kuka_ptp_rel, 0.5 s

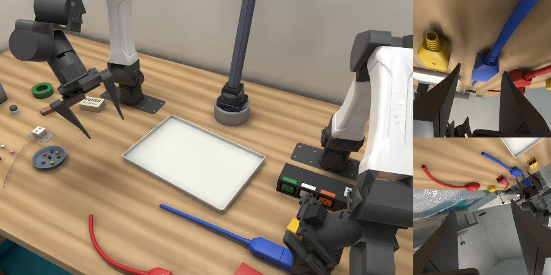R joints 11 -11 113 46 49 -28, 338 -148 167, 26 72 -64, -81 52 25, 75. L joints -15 18 107 69 52 -111, 367 305 35, -2 -64 -77, 100 -3 -1, 57. Camera 775 314 666, -66 -34 -67, -45 89 -1

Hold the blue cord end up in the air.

L: PTP_REL {A1 1.15, A2 1.69, A3 2.94, A4 -5.70, A5 -1.35, A6 0.37}
L: GRIP(45.3)
